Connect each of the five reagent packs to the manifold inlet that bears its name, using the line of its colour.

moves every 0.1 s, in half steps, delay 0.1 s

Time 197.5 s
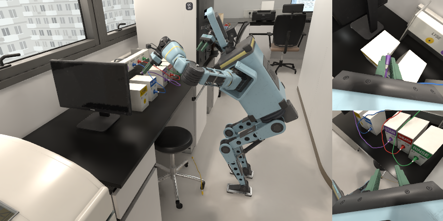C527 R554606706440570463448500585040e614614781 L454607604430571491487500599013e523596543

L443496597500534502500e473492563
L447502599500532502500
L449506601500532500500
L453506595500530500500
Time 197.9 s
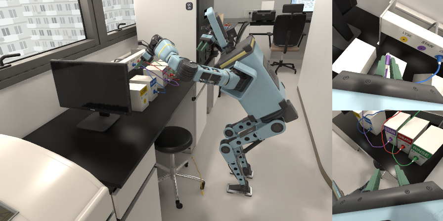C527 R554606706440571463448500585040e614614781 L442606624430571509513500599013e517595557

L458508584502528502500
L471506562502520502500
L482504537500512500500
L493500516
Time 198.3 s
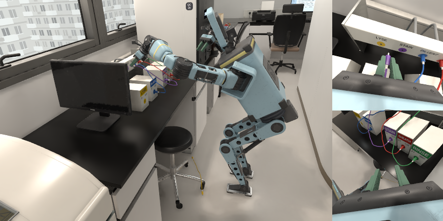C527 R554606706440571463448500585040e614614781 L433607642433571523532499595013e513596572

L498500506
hold
hold
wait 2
L500506506
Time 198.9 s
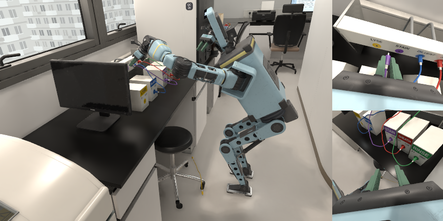C527 R554606706440570463448500585040e614614781 L432607645434571525534500594013e512596574

L501514516
L499524528500502500500
L500532538
L498534542e495506528
